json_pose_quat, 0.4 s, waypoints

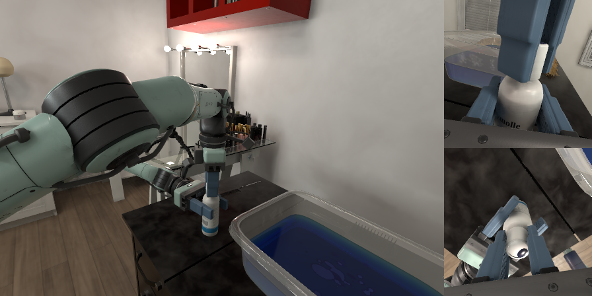R 473 -95 898, 0 0 -100, -49 -87 0, 28. L 477 -115 847, 17 -99 0, -99 -17 0, 48. Camera 152 -503 1196, 61 72 -33, 77 -64 5
{"right": {"position": [0.473, -0.095, 0.898], "rotation": [0.001, -0.967, 0.256, -0.001], "gripper": 0.028}, "left": {"position": [0.477, -0.115, 0.847], "rotation": [0.456, 0.541, -0.457, 0.539], "gripper": 0.048}}

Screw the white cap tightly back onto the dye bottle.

{"right": {"position": [0.473, -0.095, 0.897], "rotation": [-0.002, -0.708, 0.706, 0.002], "gripper": 0.023}, "left": {"position": [0.479, -0.115, 0.847], "rotation": [0.434, 0.558, -0.436, 0.556], "gripper": 0.043}}
